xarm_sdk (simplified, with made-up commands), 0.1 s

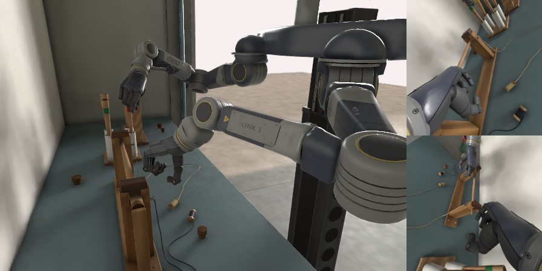R 491 -277 224, 26 -2 -96, 30 95 7, 22, tips 17 21 106, 17 73 108, 6 43 74, -10 40 66, -21 39 60. L 470 50 124, 19 -5 -98, -61 78 -15, 16, tips 17 -25 107, 17 -69 108, 6 -43 74, -10 -40 66, -21 -39 60. Base. Camera 584 643 449, -34 -88 -33, -93 36 0
right.set_servo_cartesian([490.9, -276.6, 223.6, 176.0, 14.9, 161.4])
right.set_gripper_position(193)
right.move_thumb(16.7, 21.2, 106.3)
right.move_index(16.9, 72.9, 108.1)
right.move_middle(6.1, 43.1, 73.7)
right.move_ring(-10.1, 40.1, 65.9)
right.move_little(-21.2, 39.0, 59.6)
left.set_servo_cartesian([469.7, 49.5, 123.6, -171.2, 6.8, -141.1])
left.set_gripper_position(138)
left.move_thumb(17.1, -25.4, 106.7)
left.move_index(17.0, -68.6, 107.7)
left.move_middle(6.4, -43.3, 73.9)
left.move_ring(-9.7, -40.4, 66.3)
left.move_little(-21.3, -39.1, 59.9)
base.move(0.0, 0.0, 0.0)

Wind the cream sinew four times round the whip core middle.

right.set_servo_cartesian([484.6, -294.4, 224.0, 174.6, 16.9, 154.5])
right.set_gripper_position(195)
right.move_thumb(16.4, 20.4, 105.7)
right.move_index(16.9, 72.9, 108.2)
right.move_middle(6.1, 43.7, 73.1)
right.move_ring(-10.2, 40.0, 65.9)
right.move_little(-21.6, 38.9, 59.4)
left.set_servo_cartesian([454.5, 25.7, 84.0, -171.6, 5.2, -135.2])
left.set_gripper_position(136)
left.move_thumb(16.5, -25.8, 106.6)
left.move_index(16.9, -68.6, 107.7)
left.move_middle(6.4, -43.3, 73.2)
left.move_ring(-9.8, -40.5, 65.5)
left.move_little(-21.1, -39.1, 60.0)
base.move(-0.1, 0.0, 0.0)
